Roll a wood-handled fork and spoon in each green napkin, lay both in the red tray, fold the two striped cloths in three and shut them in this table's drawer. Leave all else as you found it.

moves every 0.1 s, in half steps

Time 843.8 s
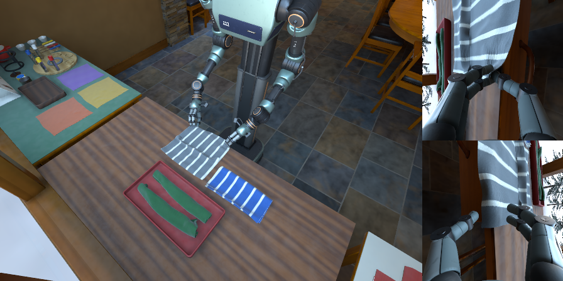C551 R479736469493557418459424450049t500466645i512533647m488533647e521654566 L527732428431566470544571555000t500505642i512494645m488495644e610653498

R491502489 Lt500486493
R490500487
R489500486 Lm500511495
Lt500486492i500513494
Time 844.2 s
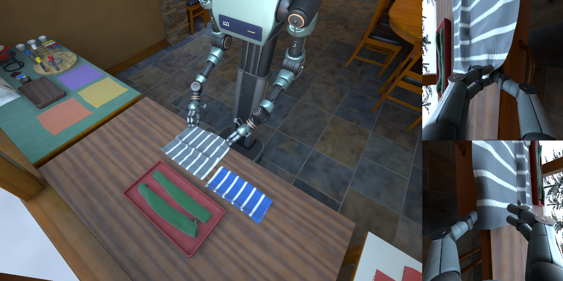C551 R477737467493557418459424450050t500466645i512533647m488533647e519655564 L527732428431566470544571555000t500505643i512494645m488495645e610653498

R498500497
Lm500512494
hold
R500498500t500501500i500499500m500499500
R502496499505498496500
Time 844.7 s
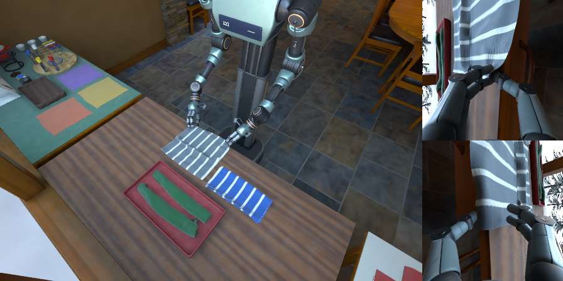C551 R476737466493558419459424450049t500466645i512533647m488532647e519655563 L527732428431566470544571555000t500505643i512494645m488496645e610653498

R500496497512500493500t500501500
R500494497517500489500t500504499i500497499m500497499
R499494498517502489500t500508499i500494499m500494499
R497496500515500490500t500502500i500498500m500498500
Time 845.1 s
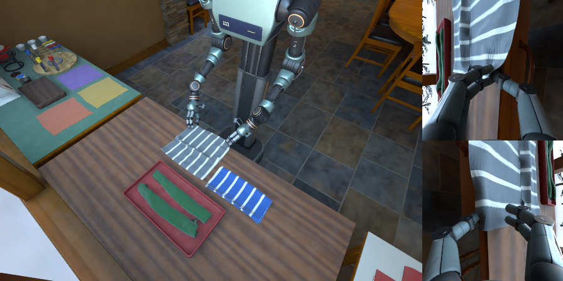C551 R476736465497567425454433442041t500471645i512529646m488529646e519655562 L527732428431566470544571555000t500505643i512494645m488496645e610653498

R497498500515500490500t500506499i500495499m500495499
R497498500514500492500t500498501i500501501m500501501
R500498500513502490500t500499501
R500496500511500491500i500501501
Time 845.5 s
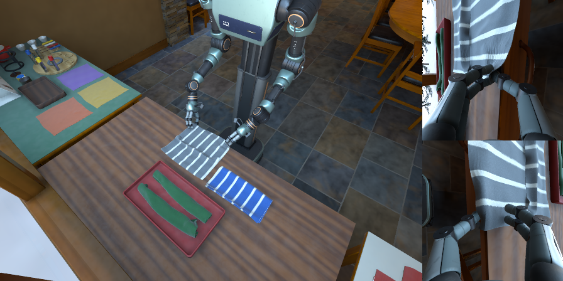C551 R476736465502573432449442436041t500471646i512529647m488529647e518656561 L527732428431566470544571555000t500505643i512494645m488496645e610653498

R500498500511500491500t500501500i500499500m500499500
R500498500509500493500t500501500m500499500
R500498500509500493500
R500498500511500491500i500499500m500499500
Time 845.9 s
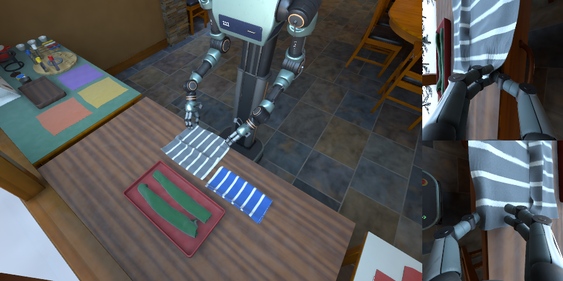C551 R476736466506578437447450432040t500471646i512528647m488528647e517657559 L527732428431566470544571555000t500505643i512494645m488496645e610653498

R499498498509500493500
R500498500t500505499i500497499m500496499
R502500503500500500500t500510497i500493498m500493498
R504500505497500502500t500515495i500489497m500488497
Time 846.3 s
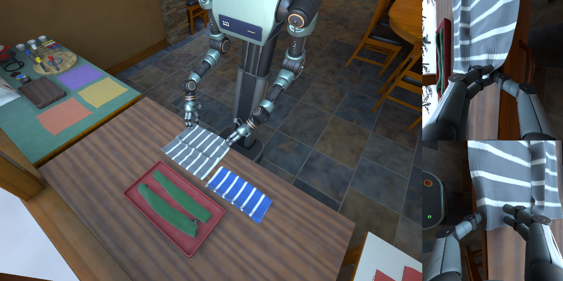C551 R476736466508579440446452431031t500477644i512524645m488526646e516657558 L527732428431566470544571555000t500505643i512494645m488496645e610653498

R504500505497500502500t500512497
R504500505497500502500t500505499i500496500m500492499
R504500505497500502500t500500501i500502501m500496500
R502502503495500504500t500500501i500502502m500496500
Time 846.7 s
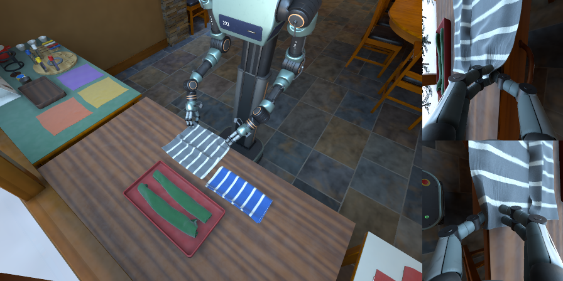C551 R477736466506578437447449432022t500482643i512519645m488522646e518656559 L527732428431566470544571555000t500505643i512494645m488496645e610653498

R502502503495500504500i500501501m500496500
R504502505495500504500t500501500i500499500
R505500506495500504500i500498500m500496500
R505500506495500504500t500502500m500495499
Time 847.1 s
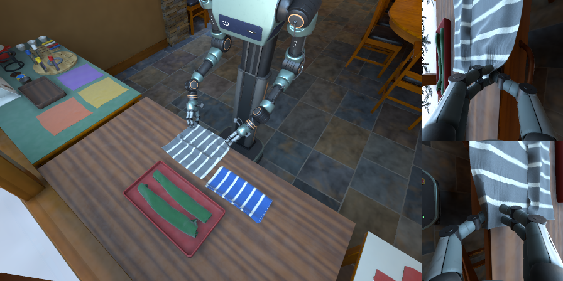C551 R477736467504576435448446434021t500482644i512519645m488522646e519656561 L527732428431566470544571555000t500505643i512494645m488496645e610653498

R504500505495500504500
R504500505494500505500t500502500i500498500
R504500505494500505500m500496499
R504500505494500505500t500502500i500498500m500496500
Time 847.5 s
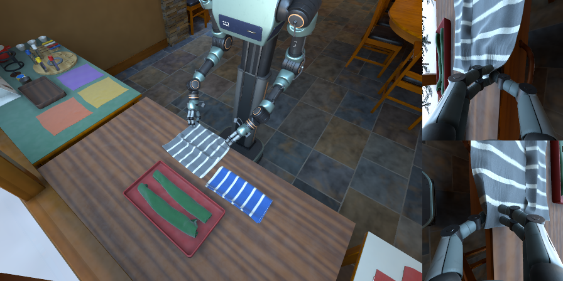C551 R478736468501573432450441436017t500484644i512517646m488519646e520655562 L527732428431566470544571555000t500505643i512494645m488496645e610653498

R502500503494500505500t500503499i500497499m500495499
Rt500504499i500497499m500495499
Rt500504499i500496499m500494499
Ri500498500
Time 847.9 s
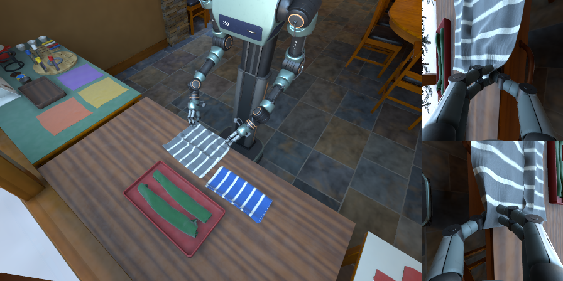C551 R478736468500571430452439438010t500488643i512513645m488517646e521655563 L527732428431566470544571555000t500505643i512494645m488496645e610653498

Rt500502500i500498500m500494499
R501500502t500499501i500500501m500496500
Rt500499501
R502500503499500498500t500500501i500499500m500495499
R504500505t500502499i500498499m500494498
R504498505497500500500t500503499i500497499m500493498
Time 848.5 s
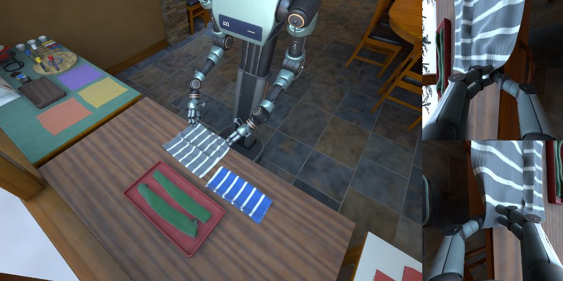C551 R478735468500571429451438438009t500488644i512513645m488516647e521654564 L527732428431566470544571555000t500505643i512494645m488496645e610653498

R505496503t500504499i500496499m500493498
R502496503t500504499m500494498
R501496502t500504498i500497499m500494498
R501494502t500505498i500496499m500494498
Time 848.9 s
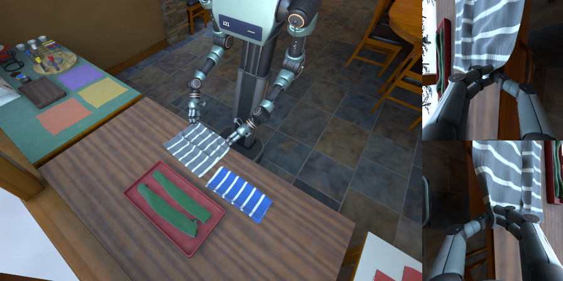C551 R479735469500570429451438439000t500493642i512509644m488511645e522654564 L527732428431566470544571555000t500505643i512494645m488496645e610653498

R501492502t500503500i500498500m500495499
R501492502t500502500
R500492500498500501500i500498500m500495499
R500494500t500502499i500497499
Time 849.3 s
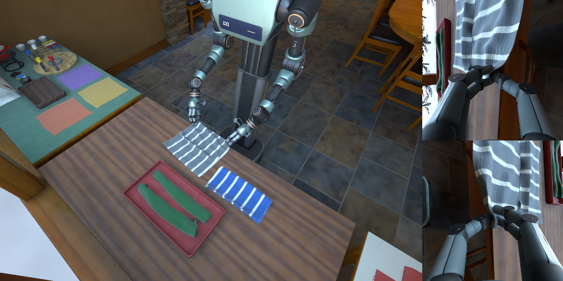C551 R479733469500570429452437439000t500494642i512508644m488509645e522654565 L527732428431566470544571555000t500505643i512494645m488496645e610653498

R500494500t500503499
Rm500495498
hold
Ri500497499
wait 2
L505498506
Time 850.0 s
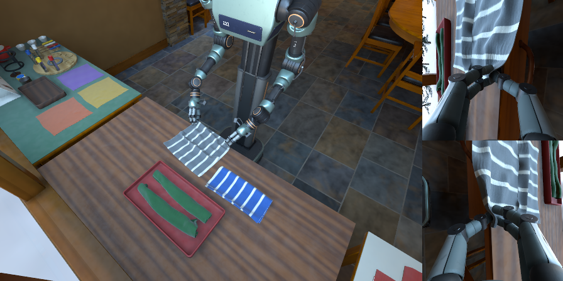C551 R479733469500570428452437439000t500494642i512507644m488509645e523653565 L527732428431566470544571555000t500505643i512494645m488496645e610653498

R501498502498500501500 L510498513
R503496500 L514498514502500499500
R504496502498500501500 L514496514
R504496502498500501500 L513496513
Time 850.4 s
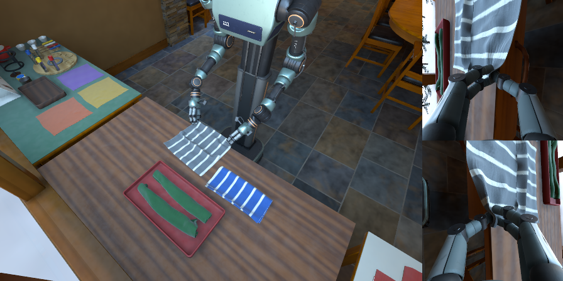C551 R479732469499569428452436440000t500494642i512507644m488508645e523653565 L529731430431566471544571555000t500505643i512494645m488496645e612651500

L512496516
R501496502497500502500 L511496514
R501496502 L511498514
R503496500 L513498513
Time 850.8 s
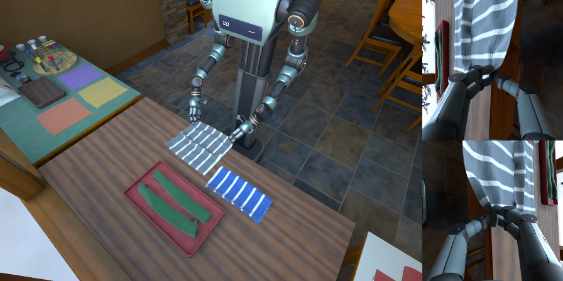C551 R480732469498568427453435441000t500494642i512507644m488508645e524653566 L532731433431566471544570556000t500505643i512494645m488496645e614650503

R503496500498500501500 L513496513
L513496513
R501498502497500502500 L513498513
hold
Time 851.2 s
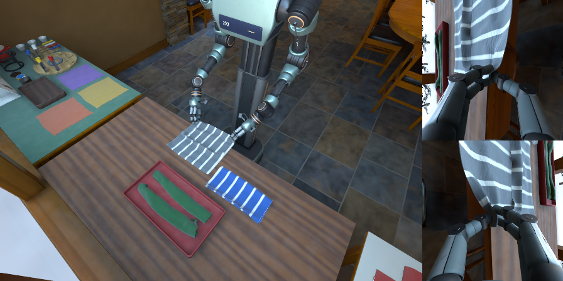C551 R480731469497567426454433441000t500494642i512507644m488508645e525652566 L534731436431566471544571556000t500505643i512494645m488496645e616648505

L502498503
hold
hold
R499490496503502498500 L495488497503500498500
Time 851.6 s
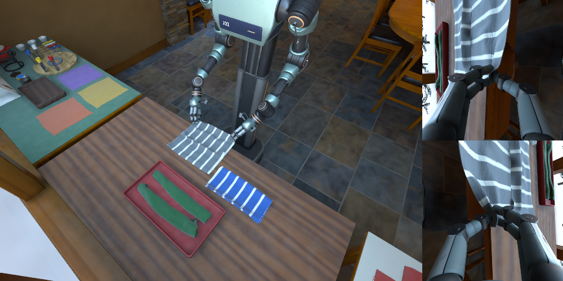C551 R480731469497567426454433442000t500494642i512507644m488508645e525652567 L535730436431566471544570556000t500505643i512494645m488496645e616648505

R495482491505502496500 L490474490506500495500
R493478488505502496500 L488468484509500493500
R490478487506500498500 L486468483509500493500
R489478486508500497500 L485470481509500493500
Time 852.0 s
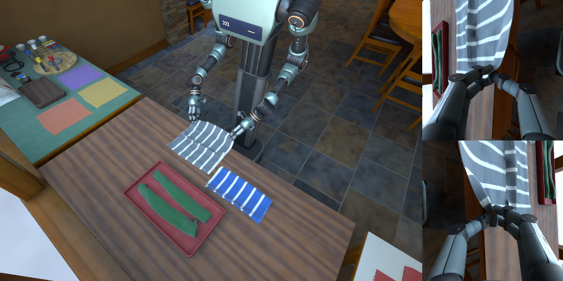C551 R479727467498570429452437439000t500494642i512507644m488508645e525653565 L532724433435571475547565560000t500505643i512494645m488496645e615649504

R489478486508500497500 L484468480511500494500
R488478484509500493500 L483468478512502493500
R486476483511500488500 L481468477515502490500
R484476480513500487500 L479466473517502489500
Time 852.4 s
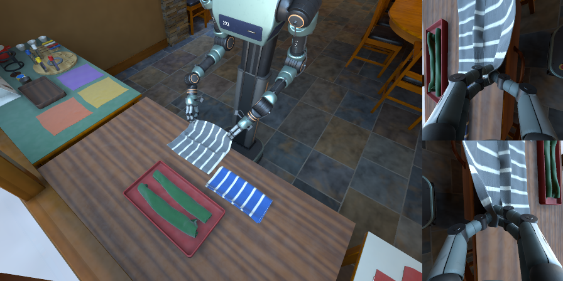C551 R476723464502575434448444435000t500494643i512507644m488508645e524654561 L529718429439577483552556565000t500505643i512494645m488496645e613652500

R482476481514498486500 L478466472515502490500t500486492
R481478479513498484500 L476470470515502490500
R481480479513498484500 L476476470518502491500
R483486478513498487500 L476482470517502489500
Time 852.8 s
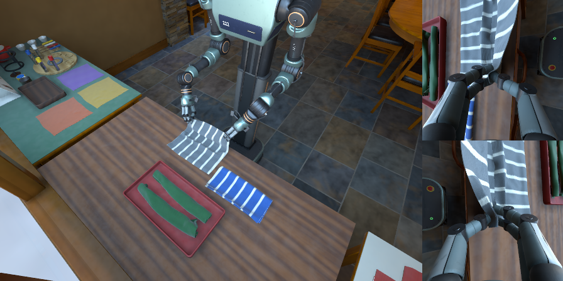C551 R473719460511580441444456430000t500494643i512507644m488508645e517657555 L524713423444583493556544570000t500504643i512494645m488496645e607656490

R481490477514498489500 L477486467514500489500
R480492475514500489500 L474486467514500489500
R479492473514500489500 L474488467514500489500
R480494475514500489500 L474492467514500489500
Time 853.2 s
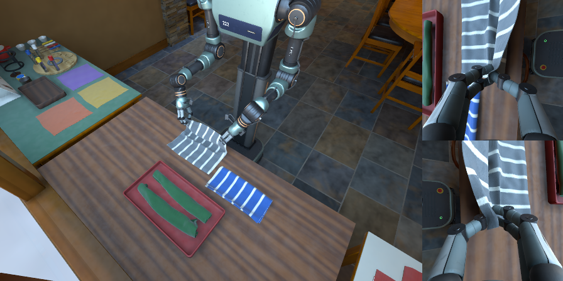C551 R469717454518584450441468426000t500494643i512507644m488508645e509659547 L519711416451587502559532574000t500504642i512494645m488496644e598659479

R480496475514500489500 L473496466514500489500
R481500477515500490500 L471500467513500487500
R481502477517500492500 L471502467512500486500
R481506477518500491500 L472508468512500486500
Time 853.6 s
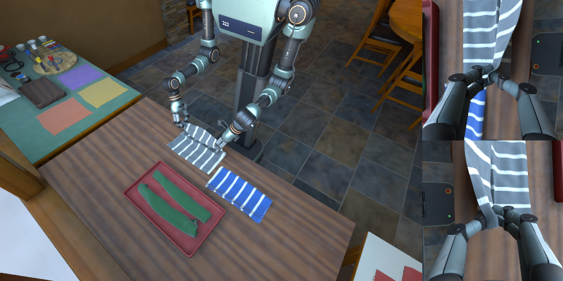C551 R465718449524588459439481423000t500494643i512507644m488508645e501660537 L513711409460591510561519577000t500504642i512494645m488496644e588660467

R481508477519502492500 L473514466513498484500
R483510478518502493500 L475516469512498483500
R487512480517500492500 L476516470510500484500
R486514483517500492500 L480518475510500484500
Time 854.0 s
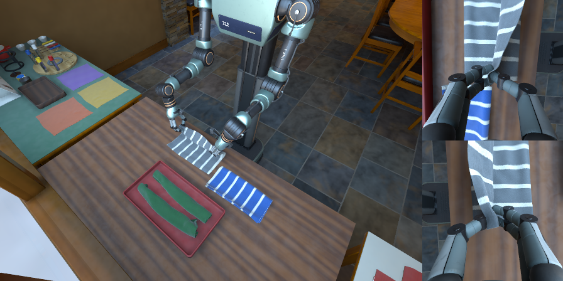C551 R461721445529591471438495422000t500494643i512507644m488508645e493658526 L508715402470594518562505578000t500504642i512494645m488497644e576658456

R488512484518500493500 L483518478512500486500
R489512486518500493500 L483520482512500486500
R492512486517500492500 L483520482509500485500
R491514489517500492500 L486522483509500485500
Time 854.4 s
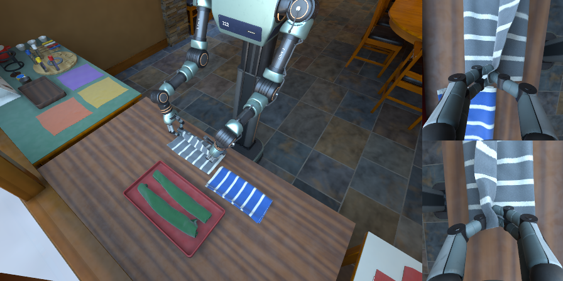C551 R459724442534592483438508422000t500494643i512507644m488508645e485654517 L504720398481595525562492578000t500504642i512494645m488497644e567653446

R491512492516500495500 L490522487510500487500
R495506497 L495514494507500492500
hold
R502498503500500500500
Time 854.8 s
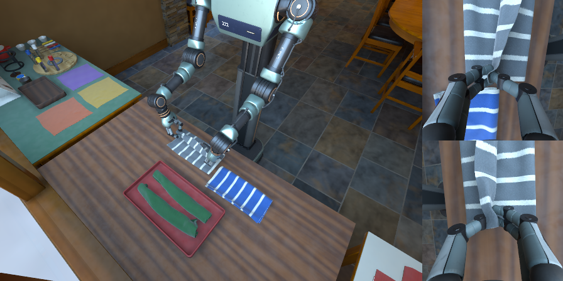C551 R458726441536593488438514423000t500494643i512507644m488508645e481651511 L503723397485595529562486577000t500504642i512494645m488497644e562648440

hold
R501498502
hold
hold
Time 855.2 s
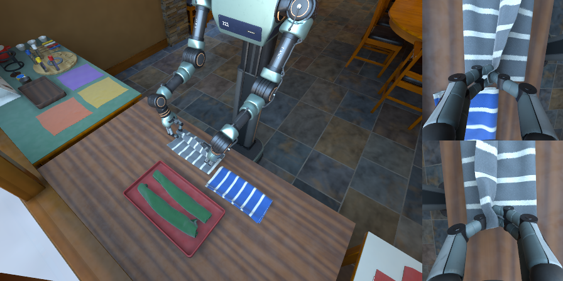C551 R458726441536592488438514423000t500494643i512507644m488508645e481651511 L503723397485595529562486577000t500504642i512494645m488497644e562648440

R499498498502500499500 L499500498499500498500
R496498498505500496500 L498502494500500497500
R495500497508498497500 L497506492500500497500
R495502497508498497500 L495506491500500497500
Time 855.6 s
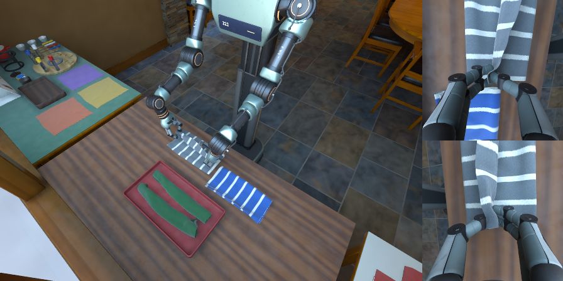C551 R457726440538592492439519423000t500494643i512507644m488508645e478649508 L503724396487595529562485577000t500504642i512494645m488497644e560647438

R496502495506500498500 L495506494
R495502497506500498500 L495506494500500497500
R496502498506500498500 L498508494
R496502498505500496500 L498508494500500497500
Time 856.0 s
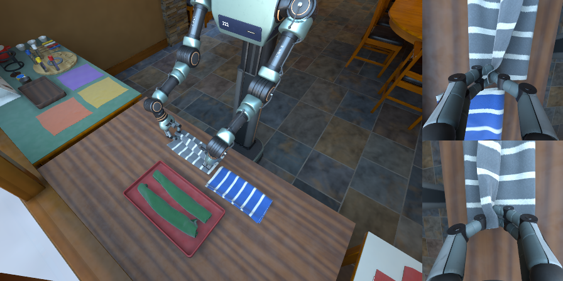C551 R456727439540592496440523424000t500494643i512507644m488508645e475645504 L502726394489595529561483577000t500504642i512494645m488497644e557643434

R498504497503500498500 L498508494500500497500
R498504497504500499500 L495508494500500497500
R498506497504500499500 L496508495500500497500
R498504497504500499500 L498508497502500496500
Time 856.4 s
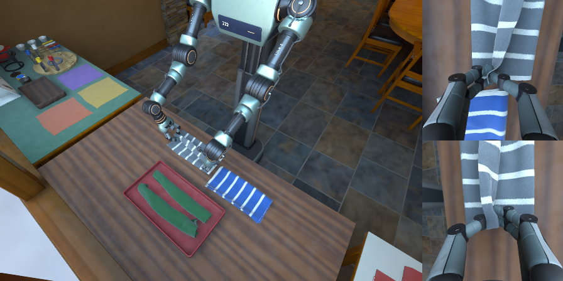C551 R455729438541591499440527425000t500494643i512507644m488508645e471640499 L501729392491595530561481577000t500504642i512494645m488497644e553638430

hold
hold
R504498505
hold
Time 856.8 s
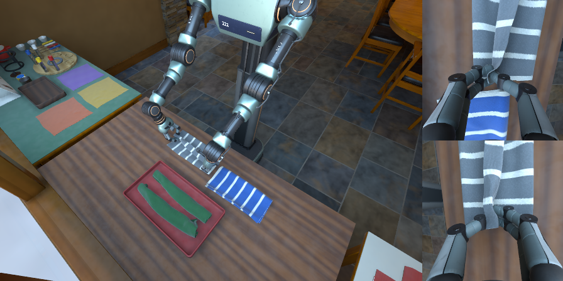C551 R455729438542591500440527425000t500494643i512507644m488508645e469638497 L500729392492595531561480577000t500504642i512494645m488497644e551635427

hold
hold
R502496503 L502496503
R502494506 L504494505
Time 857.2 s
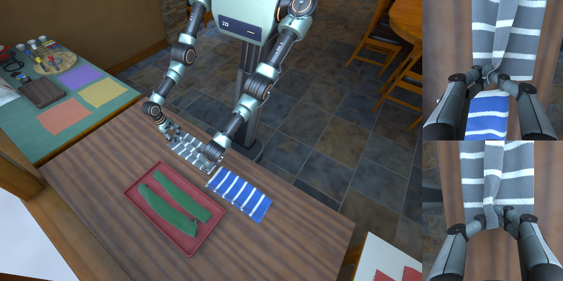C551 R455729438541591500440527425000t500494643i512507644m488508645e469638498 L500729392492595531561480577000t500504642i512494645m488497644e551635427

hold
hold
hold
hold
